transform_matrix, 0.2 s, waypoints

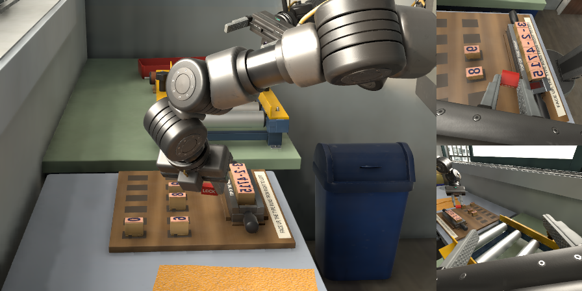R 515 -302 219, 67 73 -13, 73 -62 30, 110. L 572 242 61, -21 -68 -71, -97 25 4, 29. Base. Camera 515 1311 512, 4 -94 -33, -100 -5 2
right matrix: -0.136 0.728 0.672 0.515 0.292 -0.619 0.729 -0.302 0.947 0.296 -0.128 0.219; gripper: 0.110
left matrix: -0.147 -0.968 -0.205 0.572 -0.694 0.248 -0.675 0.242 0.704 0.043 -0.708 0.061; gripper: 0.029
base: 0.000 0.000 0.000

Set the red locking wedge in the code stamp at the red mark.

right matrix: -0.137 0.728 0.672 0.515 0.292 -0.619 0.729 -0.302 0.947 0.296 -0.128 0.219
left matrix: 0.122 -0.976 -0.179 0.566 -0.729 0.034 -0.684 0.242 0.674 0.214 -0.707 0.089; gripper: 0.019
